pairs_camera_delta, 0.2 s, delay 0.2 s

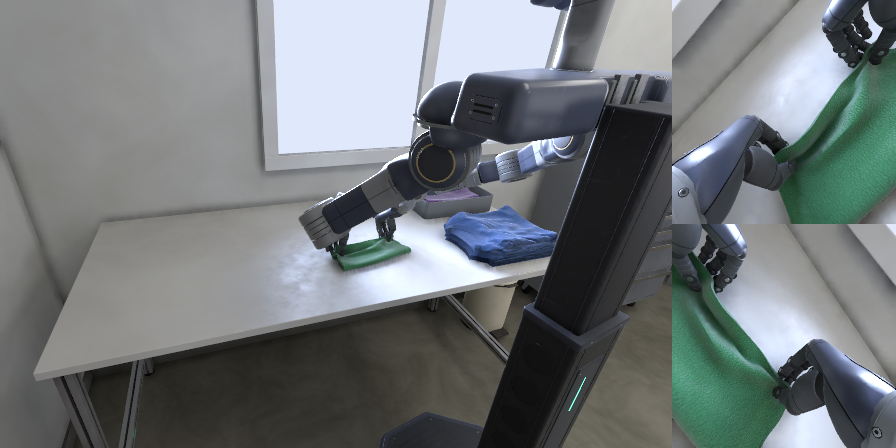R 185 53 1385, 4 92 39, -79 -21 58, 4, tips 16 34 124, 21 53 126, 4 52 126, -13 48 122, -28 49 109. L 14 97 1287, -1 93 36, 23 35 -91, 5, tips 19 -35 123, 21 -55 126, 6 -54 126, -12 -49 122, -28 -49 110. Base. Camera 1491, 4 -89 -46

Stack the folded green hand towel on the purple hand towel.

R: position x=+3 y=-2 z=-1 rotation rx=+0.4 ry=+0.0 rz=+0.0 grip=-4 thumb thumb_x=+5 thumb_y=+43 thumb_z=-23 index index_x=-3 index_y=-27 index_z=-14 middle middle_x=+1 middle_y=-17 middle_z=-8 ring ring_x=+0 ring_y=+0 ring_z=+0 little little_x=+0 little_y=+0 little_z=+0 | L: position x=+0 y=-1 z=-3 rotation rx=+0.1 ry=-0.4 rz=+0.1 grip=-5 thumb thumb_x=+2 thumb_y=-41 thumb_z=-22 index index_x=-3 index_y=+28 index_z=-14 middle middle_x=-1 middle_y=+17 middle_z=-9 ring ring_x=+0 ring_y=+1 ring_z=+0 little little_x=+0 little_y=-1 little_z=+0 | base forward=+0 left=+0 turn_left=+0.0
